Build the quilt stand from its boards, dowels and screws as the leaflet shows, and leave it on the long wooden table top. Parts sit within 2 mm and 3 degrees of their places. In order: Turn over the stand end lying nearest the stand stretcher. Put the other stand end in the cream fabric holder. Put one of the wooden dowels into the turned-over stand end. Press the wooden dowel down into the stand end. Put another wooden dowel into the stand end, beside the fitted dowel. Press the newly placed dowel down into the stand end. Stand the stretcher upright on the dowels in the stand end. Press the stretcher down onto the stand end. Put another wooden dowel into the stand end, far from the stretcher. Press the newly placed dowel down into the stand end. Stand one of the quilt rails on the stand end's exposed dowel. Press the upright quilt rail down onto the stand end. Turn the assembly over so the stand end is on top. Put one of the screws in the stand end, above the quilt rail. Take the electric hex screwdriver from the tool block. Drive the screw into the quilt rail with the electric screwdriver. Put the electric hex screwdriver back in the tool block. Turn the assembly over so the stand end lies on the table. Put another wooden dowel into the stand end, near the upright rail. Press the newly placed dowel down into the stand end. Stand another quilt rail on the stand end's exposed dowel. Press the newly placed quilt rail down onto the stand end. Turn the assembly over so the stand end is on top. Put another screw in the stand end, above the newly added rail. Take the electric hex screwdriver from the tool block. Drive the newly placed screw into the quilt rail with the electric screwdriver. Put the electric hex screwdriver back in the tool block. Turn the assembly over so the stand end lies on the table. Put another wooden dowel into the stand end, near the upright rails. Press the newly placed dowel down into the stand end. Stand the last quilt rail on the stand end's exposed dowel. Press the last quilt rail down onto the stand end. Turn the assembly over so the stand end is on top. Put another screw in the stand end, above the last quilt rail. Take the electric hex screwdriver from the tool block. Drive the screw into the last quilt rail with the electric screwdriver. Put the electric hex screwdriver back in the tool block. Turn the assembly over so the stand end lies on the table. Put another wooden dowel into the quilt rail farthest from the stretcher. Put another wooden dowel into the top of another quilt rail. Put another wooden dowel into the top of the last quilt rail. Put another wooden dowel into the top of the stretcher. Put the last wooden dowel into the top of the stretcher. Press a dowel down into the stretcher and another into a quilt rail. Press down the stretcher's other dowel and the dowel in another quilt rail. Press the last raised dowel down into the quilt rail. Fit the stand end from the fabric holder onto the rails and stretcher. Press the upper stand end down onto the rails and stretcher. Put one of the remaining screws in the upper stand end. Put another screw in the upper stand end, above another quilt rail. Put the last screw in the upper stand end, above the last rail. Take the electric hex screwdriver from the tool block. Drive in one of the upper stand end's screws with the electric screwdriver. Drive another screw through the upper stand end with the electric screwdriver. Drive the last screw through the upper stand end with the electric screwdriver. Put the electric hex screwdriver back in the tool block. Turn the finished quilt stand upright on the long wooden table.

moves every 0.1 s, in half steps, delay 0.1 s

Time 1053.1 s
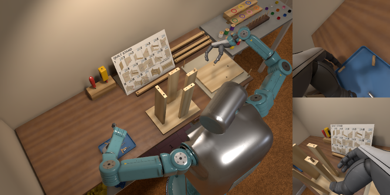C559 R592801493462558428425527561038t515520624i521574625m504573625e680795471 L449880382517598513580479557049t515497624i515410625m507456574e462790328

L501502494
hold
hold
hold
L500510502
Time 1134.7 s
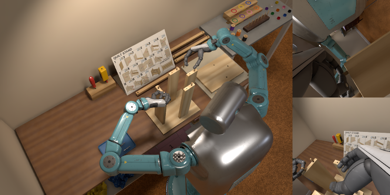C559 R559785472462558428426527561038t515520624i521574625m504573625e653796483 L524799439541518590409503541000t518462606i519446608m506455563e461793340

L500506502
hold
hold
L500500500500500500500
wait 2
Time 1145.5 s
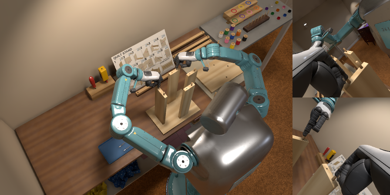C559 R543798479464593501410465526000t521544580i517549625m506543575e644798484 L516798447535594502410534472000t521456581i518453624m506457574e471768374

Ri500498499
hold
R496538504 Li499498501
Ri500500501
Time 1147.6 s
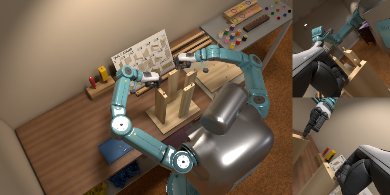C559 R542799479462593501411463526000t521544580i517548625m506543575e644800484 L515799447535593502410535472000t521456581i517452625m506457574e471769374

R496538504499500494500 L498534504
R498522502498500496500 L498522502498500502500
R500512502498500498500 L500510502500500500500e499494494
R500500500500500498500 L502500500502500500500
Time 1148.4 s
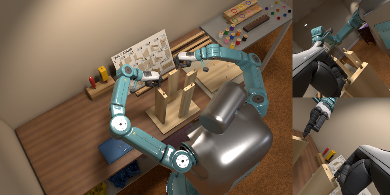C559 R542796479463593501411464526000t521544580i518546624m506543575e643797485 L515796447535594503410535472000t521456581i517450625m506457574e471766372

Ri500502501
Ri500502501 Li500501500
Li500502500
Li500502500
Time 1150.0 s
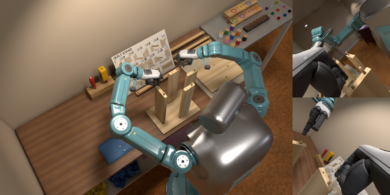C559 R546791478463593501411464526000t521544580i518548625m506543575e647794484 L517790445535594502410534472000t521456580i518454624m506457574e471763369

R601480493498500496500 L529504460498500502500
R589496494 L516524479
R560516497498498496500 L505530492
R530530499 L500524498
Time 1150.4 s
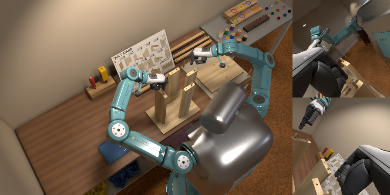C559 R565788477465594501410466526000t521544580i518548625m506543575e664793480 L522791438534594501410533472000t521456581i518453624m506457574e469763364

R512532499498500498500
R502524500
hold
hold
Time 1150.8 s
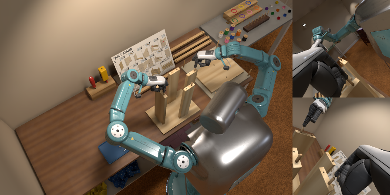C559 R567794477466594500409467526000t521544580i518548625m506543575e668794478 L522794437534594501410533472000t521456581i518452624m506457574e469764364

R500500500
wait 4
R500498500 L500498502
hold
L500500500
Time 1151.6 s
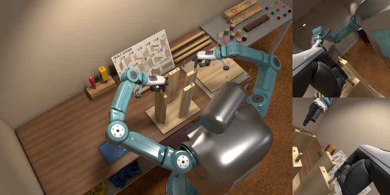C559 R567794477466594500409467526000t521544580i518548625m506543575e668794478 L522793438534594501410533472000t521456581i518452624m506457574e469764365

hold
hold
R498506502 L502506500
R496512504 L504512500
R496516502 L502516500
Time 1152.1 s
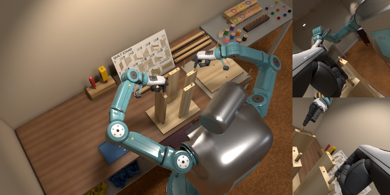C559 R567795477466594500409467526000t521544580i518548625m506543575e668794478 L523795438534594501410533472000t521456581i518452624m506457574e469764365

R498518500 L500516500
R500518500 L500518500
R500522500 L500522500i499499500
R500526502 L498526500
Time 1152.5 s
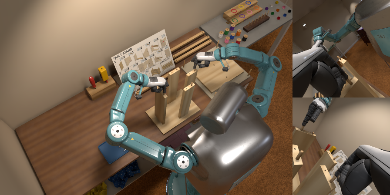C559 R567796477465594501410466526000t521544580i517548625m506543575e669795477 L523796437535594502410534471000t521456581i518453624m506457574e468765364

R500528502i499500500 L498530500
R500532502 L498532502498502502500i499498501
R500522500 L500534502
R502518500i501495498 L500538500
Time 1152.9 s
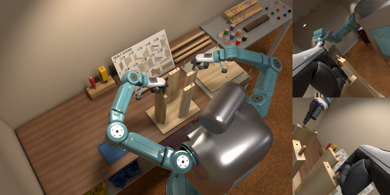C559 R566801477465594500410467526000t521544580i516553626m506543575e670797477 L523798438535594502410534472000t521456581i517452625m506457574e468766364

R502518500i501494498 L500540500
Ri501492498 L500538500
Ri502489496 Li500501500
R500510502i501491497 L500536502
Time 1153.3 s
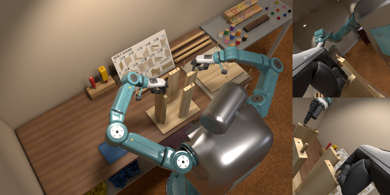C559 R566802477465594500410466526000t521544580i517551626m506543575e670797476 L523798437535593502410535472000t521456581i517452625m506457574e468767364

Ri501492497
hold
hold
hold
R506516501 L500538500
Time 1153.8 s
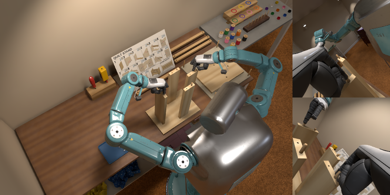C559 R566802477465594500410466526000t521544580i517549625m506543575e670797477 L523798437536593502410535472000t521456581i517452624m506457574e468767364

R508522499
Ri501493498 L500538502
L500538502
R506522501i501491497
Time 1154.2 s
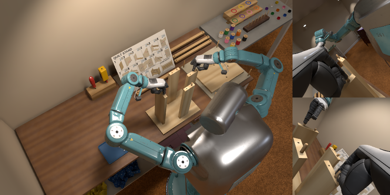C559 R567802477465594501410466526000t521544580i517552626m506543575e671797476 L523799437536593502411535472000t521456581i517452625m506457574e468767364

hold
hold
R502516502i502489496 L500528502
R502510500i502488496 L500516500
R502506500i502487495 L502508500
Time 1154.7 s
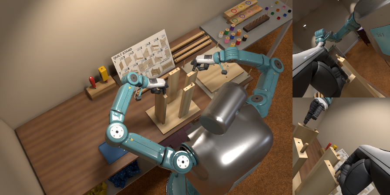C559 R566802477465594501410466526000t521544580i517551625m506543575e670797476 L522799437535594502410534472000t521456581i517452625m506457574e468767364

R504502498 L502500500
R506490499 L502488500
R504478498i502489496 L502476500
R502478498i502490496 L502480498
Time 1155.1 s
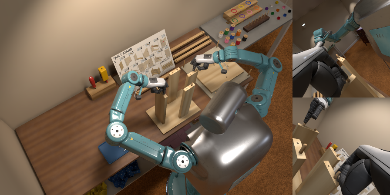C559 R567801477466594500409467527000t521544580i517546624m506543575e669796477 L522797438534594501410533472000t521456581i517453624m506457574e468765365

Ri501492497 L500492498
Ri501492497
hold
R504500498
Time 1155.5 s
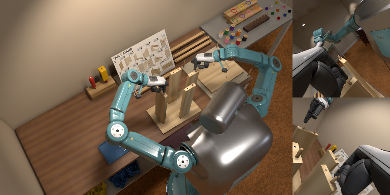C559 R566799477466594500409467526000t521544580i518544623m506543575e669796477 L522795437534594501410533472000t521456581i517453624m506457574e468765365

R502498498i501494498
R500494498i501495498
R500488500
R502480500
R502472500
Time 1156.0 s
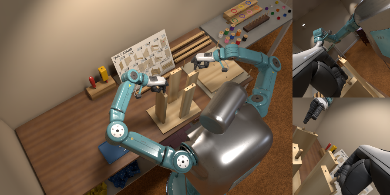C559 R566797477466594500409467526000t521543580i518543623m506543575e668795478 L523795437534594501410533472000t521456581i517453624m506457574e468765365

R500466500i500498499
R498474500i500501501
R500488500i500502501
R500498500i500502501
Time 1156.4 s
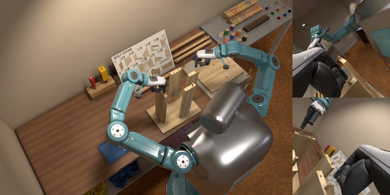C559 R566791477466594500409467526000t521543581i518543623m506543575e665793479 L522795437534594501410533472000t521456581i517453624m506457574e468765365

Ri499504501
R500500500i499503501
R502502500
R510512499i500502501 L503504506
R516522497i500502501 L505508510
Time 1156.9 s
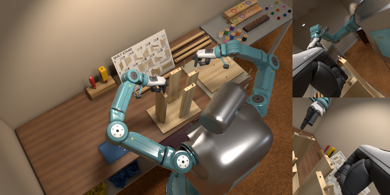C559 R567791477466594500409467526000t521544580i517546624m506543575e667794479 L523795437534594501410533472000t521456581i517453624m506457574e469765365

R512522497 L505512508
R504520498 L502516502
R498516500 L500516498
R500514502 L498514500
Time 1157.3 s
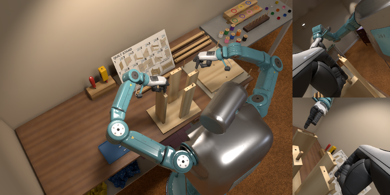C559 R569796476466594500409467526000t521544580i518547624m506543575e670795477 L523798439534594501410533472000t521456581i517453624m506457574e469766366

R502510500 L500510500
R500510500 L500510500i500499500
hold
Li500498501
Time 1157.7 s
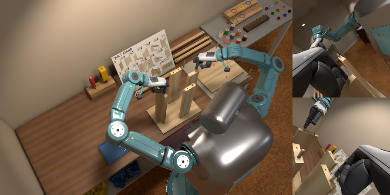C559 R569796476465594500410466526000t521544580i518548624m506543575e671795476 L523798438534594501410533472000t521456580i517454624m506457574e468766366

Ri499501500
hold
Li499497501
Ri499502501
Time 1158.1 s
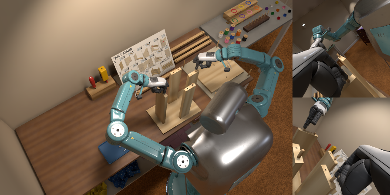C559 R569796476465594500410466526000t521544580i517547624m506543575e671795476 L523798438534594501410533472000t521456581i517452624m506457574e468766366

hold
R500512500 L500512502
R500516500 L500518502
R500520500 L500522502
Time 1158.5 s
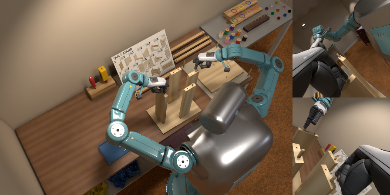C559 R569798476466594500409467526000t521544580i516552626m506543575e671795476 L523798439535594501410534472000t521456581i517452625m506457574e468767366

R502518498i500499500 L500528500
R502514498 L500530500
Ri500496499 Li500499500
R500504502i500495498 L500530502
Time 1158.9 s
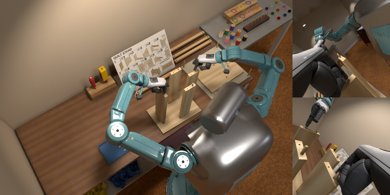C559 R569800476465594500409467526000t521544580i516555626m506543575e672796476 L523799439535594502410534472000t521456581i517452625m506457574e468767366

Ri501494498
Ri501493498
Ri501491498 Li500499501
hold
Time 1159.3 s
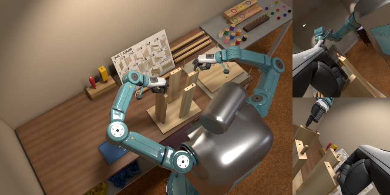C559 R569800476465594500409467526000t521544580i516554626m506543575e672796476 L523799439535594502410534472000t521456581i517452624m506457574e468767366

Ri501491497 Li499500500
R500502502i502489496 L500532500
R498498502i502489496 L500534500
R500490502i502489496 L500536500
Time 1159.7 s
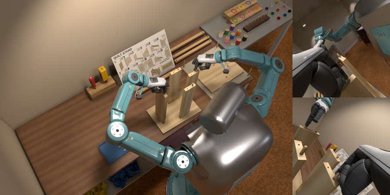C559 R568799476466594500409467526000t521544580i517549625m506543575e671796476 L523799439535594502410534472000t521456581i517452624m506457574e468767366

R502482500i502490496 L500538500
R504474500
R504472500 Li499499501
R502478502i501492497
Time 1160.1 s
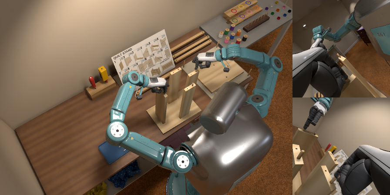C559 R569795476466594500409467526000t521543581i518543623m506543575e669795477 L524799439535594502410534472000t521456581i517453624m506457574e468767366

R498484504i499504501 Li499500500
R496490504i499506502 Li499497501
hold
Ri499505502
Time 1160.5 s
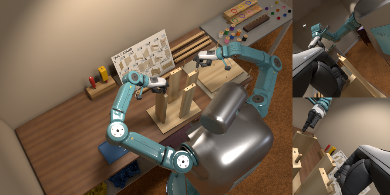C559 R569793476466594500409467526000t521543581i518545623m506543575e668794478 L524799439535594502410534472000t521456580i517453624m506457574e468767366

Ri500502501 Li499497501
Ri500502501
Ri500501500 Li499497501
hold
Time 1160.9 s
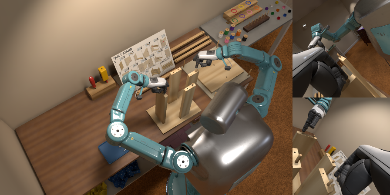C559 R569793476466594500409467526000t521544580i518547624m506543575e668794478 L523799439535594502410534472000t521456581i517452624m506457574e468767366

R496502506
Ri499502501
Ri499502501 Li499497501
hold
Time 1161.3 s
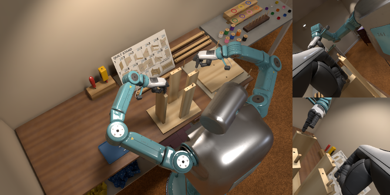C559 R568793476466594500409467526000t521544580i517547624m506543575e668794478 L523799439535594502410534472000t521456581i517452625m506457574e468767366

Ri500501500
hold
R500504502
R504508500i500502501
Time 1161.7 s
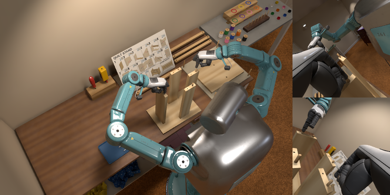C559 R568793476466594500409467526000t521544580i518545624m506543575e668794478 L523799439535594502410534472000t521456581i517452625m506457574e468767366

R506512501i500502501
R504516500
R500518502
R498516504i499501500
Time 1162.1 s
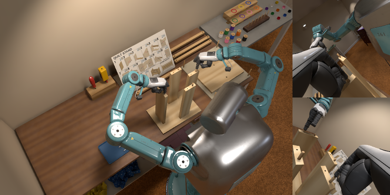C559 R570796476466594500409467526000t521544580i518547624m506543575e671795476 L523799439535594502410534472000t521456581i517452625m506457574e468767366

R498514504
R498512504
R498516504
R498518504 L500540502
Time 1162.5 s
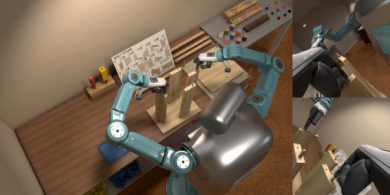C559 R569797476465594501410466526000t521544580i518546624m506543575e671795476 L523799438535594502410534472000t521456581i517452625m506457574e468767366

R498520502
Ri499503501
hold
Ri499504501
hold
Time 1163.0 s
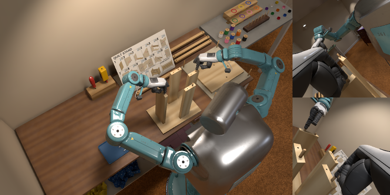C559 R570797476465594501410466526000t521544580i517547624m506543575e672795476 L523799439535594502410534472000t521456581i517452625m506457574e468767366

hold
R498522504i499504501
R498526504
R498528504i499505502
R498528504
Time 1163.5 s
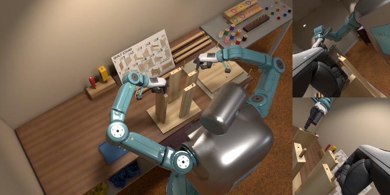C559 R570797476464593501410465526000t521544580i517548624m506543575e672795476 L523799438535594502410534472000t521456581i517452625m506457574e468767366

R496528504
hold
Ri499504501
hold
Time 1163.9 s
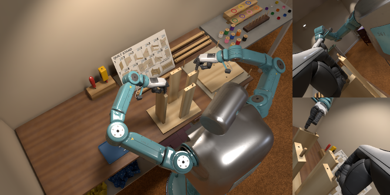C559 R570797476464593501410465526000t521544580i517549625m506543575e672795475 L524799438535594502410534472000t521456581i517452625m506457574e468767366

hold
R496530506i499505502
R496532506
R496536504i499504501
R496538504i500501500 Li500498500
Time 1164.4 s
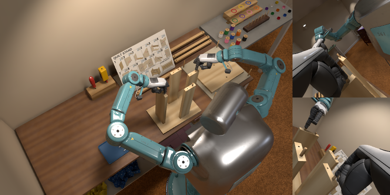C559 R570798476464593501410465526000t521544580i517550625m506543575e673796475 L524799438535594502410534472000t521456581i517452625m506457574e468767366

Ri500500501
Li500499500
Ri500501500 Li499497501
Ri500499500 Li500499501
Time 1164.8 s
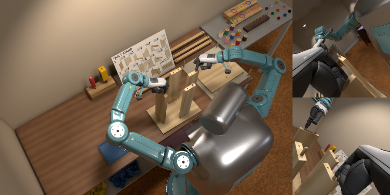C559 R570798476463593501410464526000t521544580i517549625m506543575e673796475 L524799439535594502410534472000t521456581i517453624m506457574e468767366

Ri500500501
Ri500499500 Li500502500
Li500503499
Li500503499
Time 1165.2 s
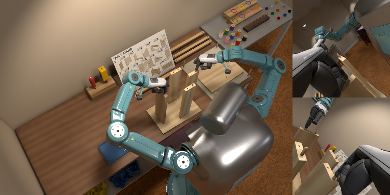C559 R570798476463593501410464526000t521544580i517548625m506543575e673796475 L524799438535594502410534472000t521456581i517454624m506457574e468767366

Li501504498
R496538506
R496542506 Li501504498
R496544504 Li500503499
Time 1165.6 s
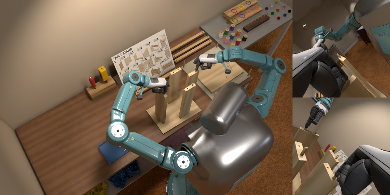C559 R570799476463593501410464526000t521544580i517549625m506543575e674796475 L524799439535594502410534472000t521456581i518456623m506457574e468767366

R496544504
L494538501i500503499
Ri500499500 Li501505498
Li501506497
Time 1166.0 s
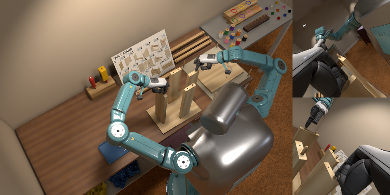C559 R570799476463593501411464526000t521544580i517549625m506543575e674796475 L524799439535594502410534472000t521456581i518456623m506457574e468767366

Ri500498499 Li501507497
hold
R494542503
Ri501496499 Li501507497
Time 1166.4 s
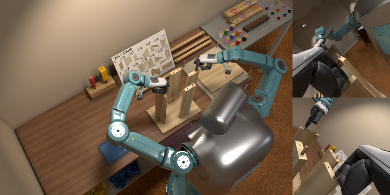C559 R570799476463593501411464526000t521544580i517549625m506543575e674796475 L524799439535594502410534472000t521456581i518457623m506457574e468767366

hold
R496544504i501495499
Ri500498499
R496546504i500498499
